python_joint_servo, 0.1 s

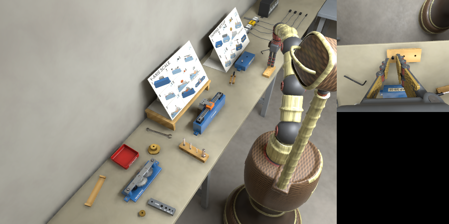R joints 68 43 17 56 0 63 -64, 312 -711 58, 0 -1 -100, 8 100 -1, 20. Torso joints 163. Base. Camera 13 1050 1472, 38 -54 -75, -86 -51 -7
arm.servo_j([1.194, 0.753, 0.289, 0.985, -0.002, 1.099, -1.108])
arm.gripper.move(0.020)
torso.move(0.163)
base.move(0.000, 0.000, 0.000)

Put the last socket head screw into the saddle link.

arm.servo_j([1.195, 0.755, 0.294, 0.988, -0.002, 1.088, -1.109])
